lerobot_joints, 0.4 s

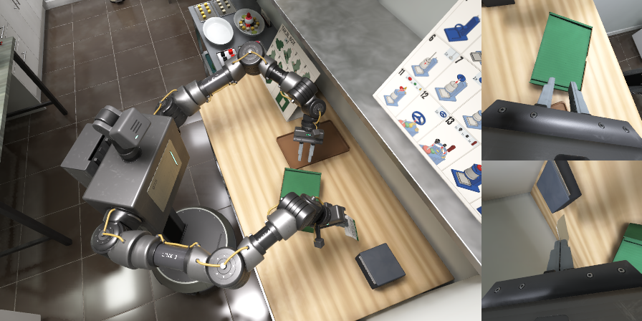R joints 97 7 -82 63 -66 -24 38, 762 -30 214, 66 19 -73, -72 -12 -69, 0. L joints 114 38 -121 82 -46 45 -120, 609 232 178, -1 -57 -82, -100 -2 3, 28. Torso joints 697. Base. Camera 582 -426 1183, -19 51 -84, 97 22 -9
{"right_j1.pos": 97.1, "right_j2.pos": 7.4, "right_j3.pos": -82.3, "right_j4.pos": 63.5, "right_j5.pos": -65.6, "right_j6.pos": -24.4, "right_j7.pos": 37.7, "right_grip.pos": 0, "left_j1.pos": 114.4, "left_j2.pos": 38.1, "left_j3.pos": -121.2, "left_j4.pos": 81.9, "left_j5.pos": -46.2, "left_j6.pos": 44.6, "left_j7.pos": -119.6, "left_grip.pos": 25, "t1.pos": 697.3, "forward.pos": 0.0, "left.pos": 0.0, "turn_left.pos": 0.0}

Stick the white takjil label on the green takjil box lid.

{"right_j1.pos": 104.8, "right_j2.pos": -7.4, "right_j3.pos": -90.2, "right_j4.pos": 61.8, "right_j5.pos": -81.1, "right_j6.pos": -17.3, "right_j7.pos": 66.4, "right_grip.pos": 0, "left_j1.pos": 114.5, "left_j2.pos": 38.1, "left_j3.pos": -121.1, "left_j4.pos": 82.1, "left_j5.pos": -46.2, "left_j6.pos": 44.6, "left_j7.pos": -119.5, "left_grip.pos": 25, "t1.pos": 696.8, "forward.pos": -0.1, "left.pos": 0.0, "turn_left.pos": 0.0}
